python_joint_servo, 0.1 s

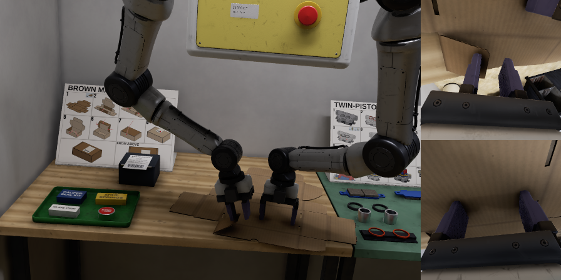R joints 8 14 -56 78 22 -76 55, 285 -69 17, -13 1 -99, -10 -99 0, 79. L joints 35 25 -110 97 27 -48 92, 207 37 53, -3 -28 -96, -9 -96 28, 30. Torso joints 661. Base. Camera -938 -27 664, 93 13 -33, 16 -99 6
right.servo_j([0.148, 0.243, -0.978, 1.370, 0.386, -1.335, 0.961])
right.gripper.move(0.079)
left.servo_j([0.611, 0.441, -1.922, 1.692, 0.469, -0.841, 1.606])
left.gripper.move(0.030)
torso.move(0.661)
base.move(0.000, 0.000, 0.000)

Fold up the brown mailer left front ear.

right.servo_j([0.149, 0.234, -0.979, 1.335, 0.395, -1.316, 0.949])
right.gripper.move(0.080)
left.servo_j([0.669, 0.483, -1.943, 1.823, 0.486, -1.014, 1.645])
torso.move(0.660)
